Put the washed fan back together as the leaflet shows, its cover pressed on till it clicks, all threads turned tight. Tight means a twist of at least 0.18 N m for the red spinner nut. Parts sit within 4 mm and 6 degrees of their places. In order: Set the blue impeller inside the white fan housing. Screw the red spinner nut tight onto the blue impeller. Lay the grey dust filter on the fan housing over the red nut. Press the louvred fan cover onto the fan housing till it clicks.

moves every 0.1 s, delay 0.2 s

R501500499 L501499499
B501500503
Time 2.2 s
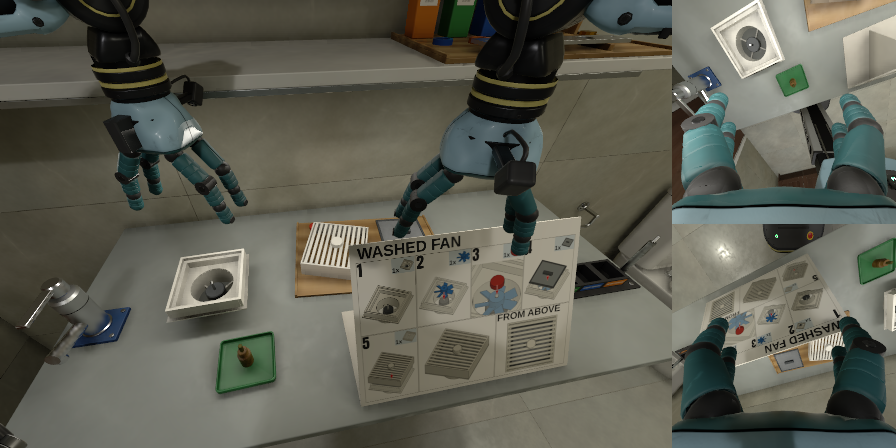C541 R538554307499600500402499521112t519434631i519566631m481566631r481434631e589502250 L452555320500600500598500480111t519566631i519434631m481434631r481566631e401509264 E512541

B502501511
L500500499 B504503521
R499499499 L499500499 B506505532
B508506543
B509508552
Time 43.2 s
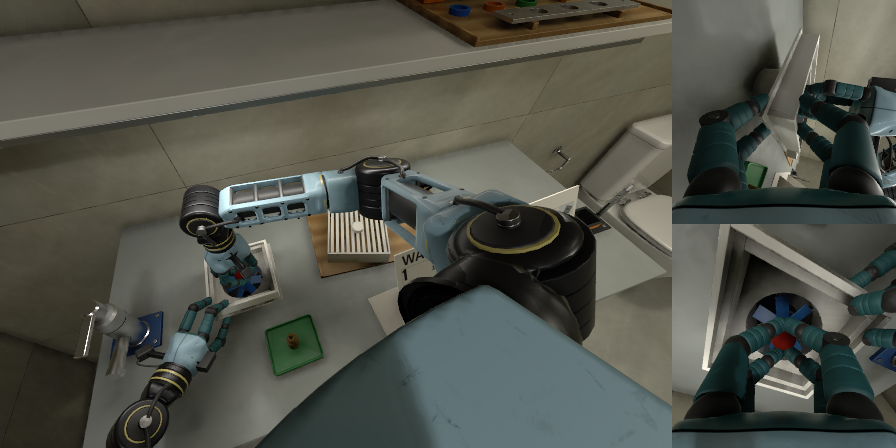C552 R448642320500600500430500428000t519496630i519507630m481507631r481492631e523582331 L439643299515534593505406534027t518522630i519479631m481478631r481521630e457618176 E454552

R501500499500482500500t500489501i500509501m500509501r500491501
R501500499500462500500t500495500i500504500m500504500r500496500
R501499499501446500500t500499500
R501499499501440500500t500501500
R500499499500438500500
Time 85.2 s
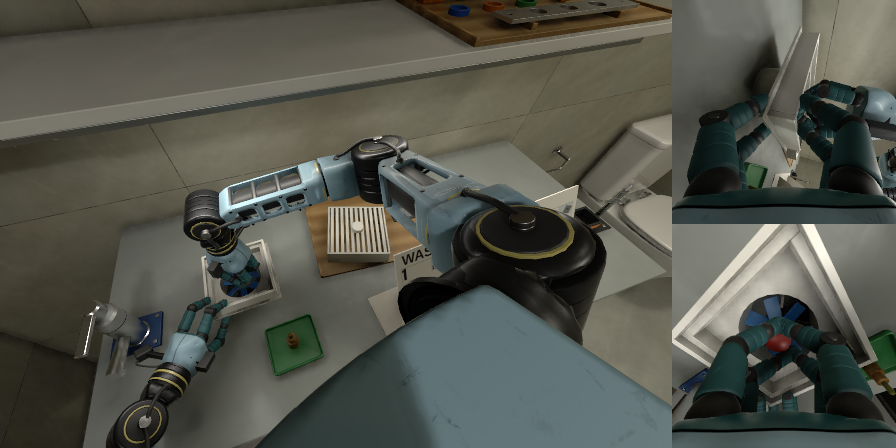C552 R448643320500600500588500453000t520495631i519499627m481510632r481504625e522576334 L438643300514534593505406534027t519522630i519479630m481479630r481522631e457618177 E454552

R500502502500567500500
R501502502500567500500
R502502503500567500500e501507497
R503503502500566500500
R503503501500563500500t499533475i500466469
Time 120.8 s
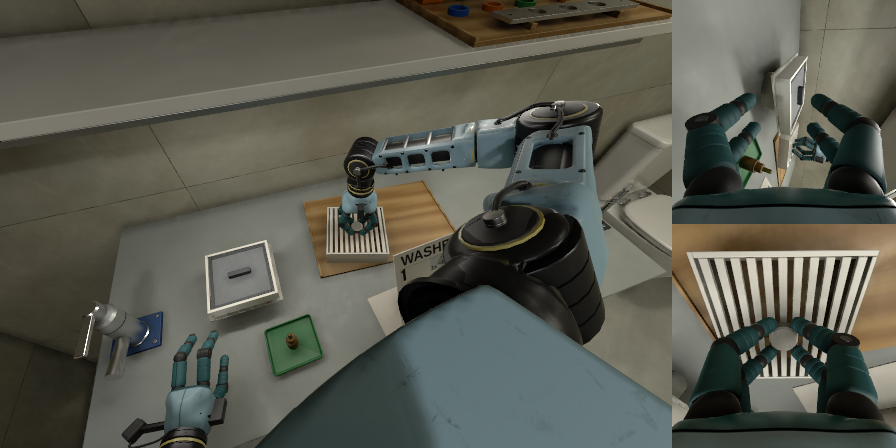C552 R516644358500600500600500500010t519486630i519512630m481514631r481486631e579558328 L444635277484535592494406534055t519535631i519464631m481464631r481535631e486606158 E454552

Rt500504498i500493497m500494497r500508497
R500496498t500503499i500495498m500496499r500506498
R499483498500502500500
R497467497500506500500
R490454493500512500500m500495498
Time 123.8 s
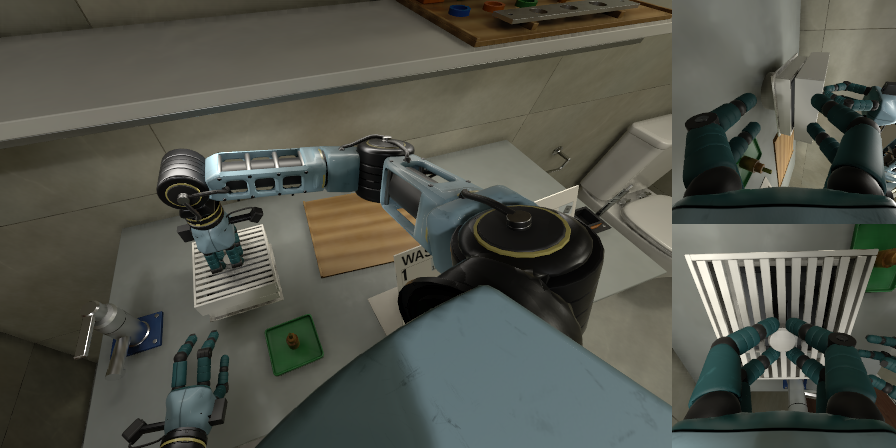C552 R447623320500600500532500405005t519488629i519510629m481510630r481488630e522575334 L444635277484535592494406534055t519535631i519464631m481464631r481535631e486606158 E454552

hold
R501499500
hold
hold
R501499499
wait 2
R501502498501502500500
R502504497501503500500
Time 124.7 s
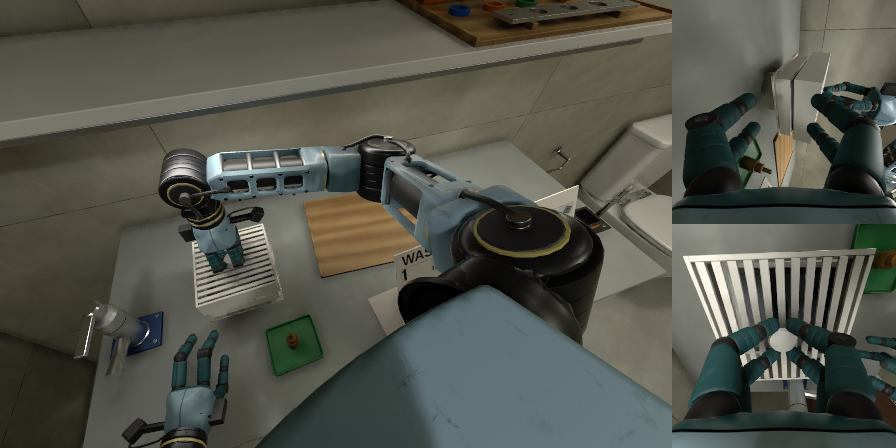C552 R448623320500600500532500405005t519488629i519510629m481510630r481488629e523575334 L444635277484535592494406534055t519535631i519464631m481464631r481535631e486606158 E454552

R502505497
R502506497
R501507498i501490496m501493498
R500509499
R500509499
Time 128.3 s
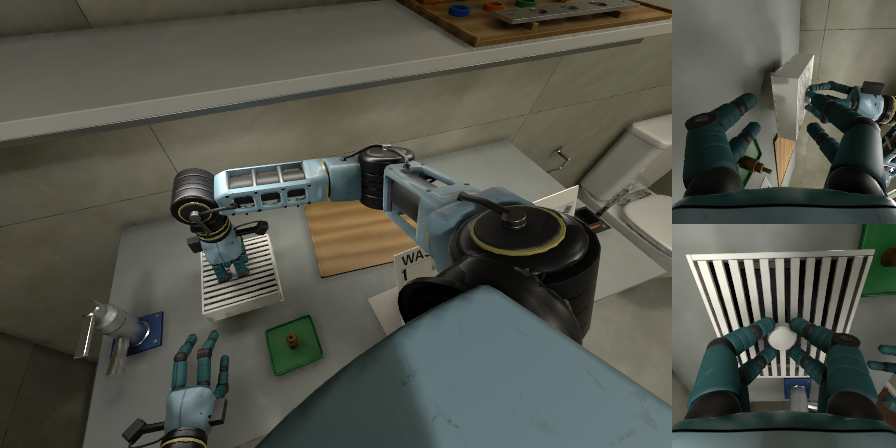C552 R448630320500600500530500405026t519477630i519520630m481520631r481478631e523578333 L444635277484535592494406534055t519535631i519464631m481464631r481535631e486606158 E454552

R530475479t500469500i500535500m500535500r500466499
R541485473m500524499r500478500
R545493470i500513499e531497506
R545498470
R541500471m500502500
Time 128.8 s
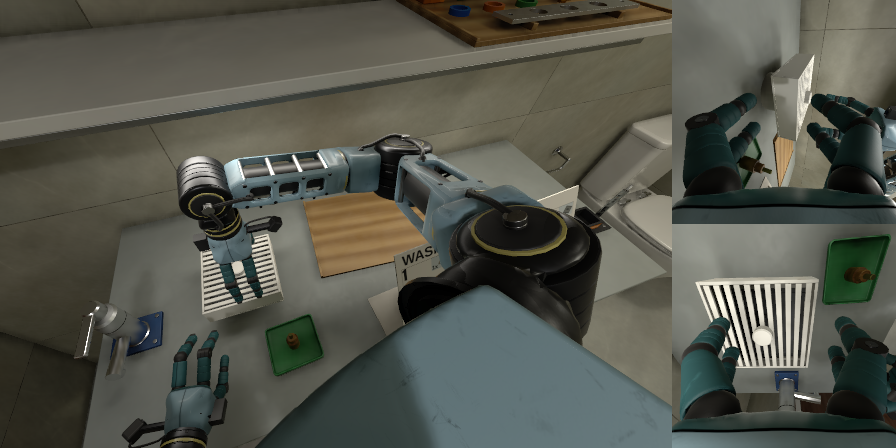C552 R461621311499600501530501405112t519434631i519564631m481564631r481435631e533575336 L444635277484535592494406534055t519535631i519464631m481464631r481535631e486606158 E454552

R534500476
R526501481
R516500488
hold
hold
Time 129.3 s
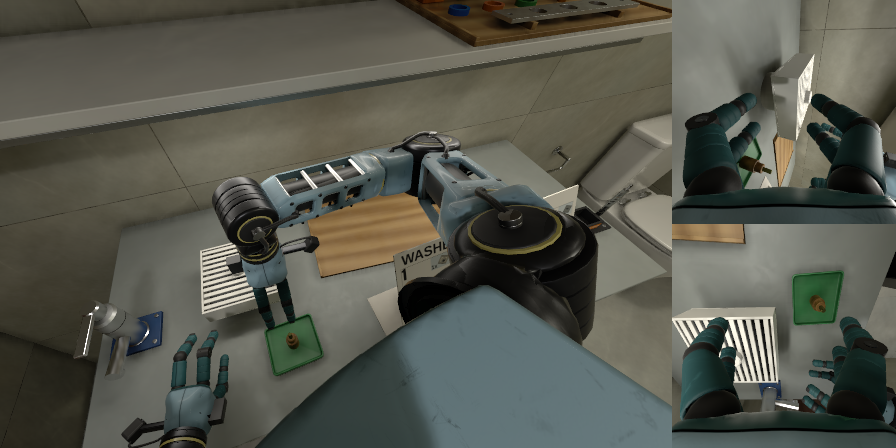C552 R474621302499600501530501405112t519434631i519566631m481566631r481434631e542575337 L444635277484535592494406534055t519535631i519464631m481464631r481535631e486606158 E454552

hold
R500500499
hold
hold
R500500499
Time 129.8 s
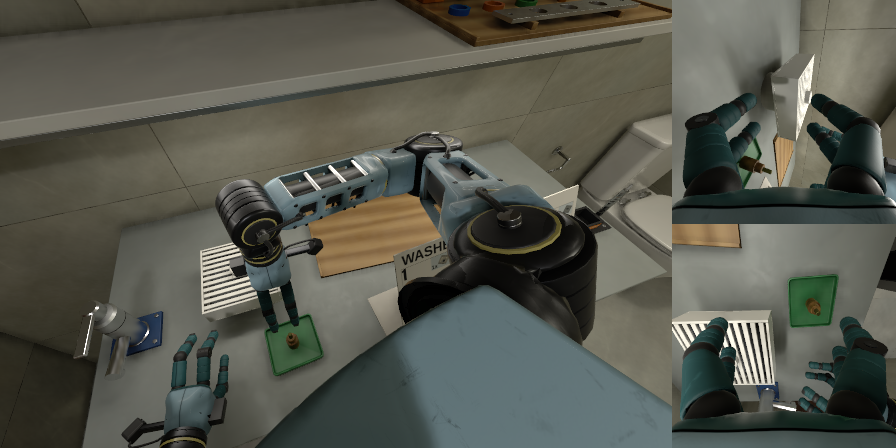C552 R475621302500600500530500405112t519434631i519566631m481566631r481434631e542575337 L444635277484535592494406534055t519535631i519464631m481464631r481535631e486606158 E454552

hold
hold
hold
hold
hold
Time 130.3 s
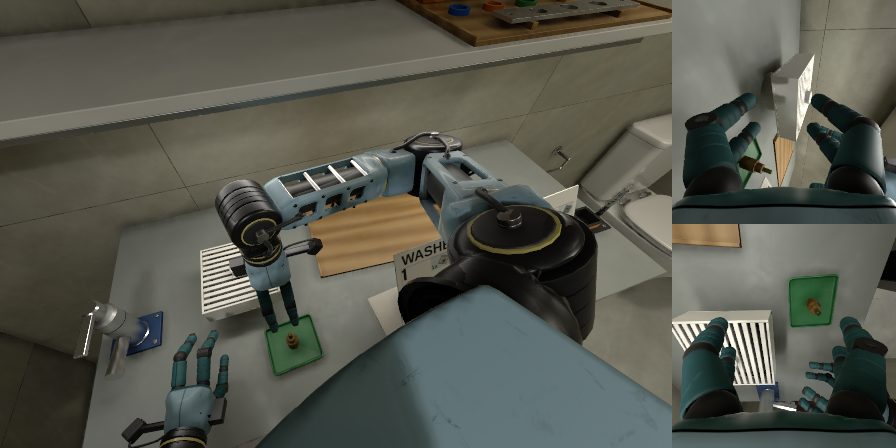C552 R475621302500600500530500405112t519434631i519566631m481566631r481434631e542575337 L444635277484535592494406534055t519535631i519464631m481464631r481535631e486606158 E454552

done
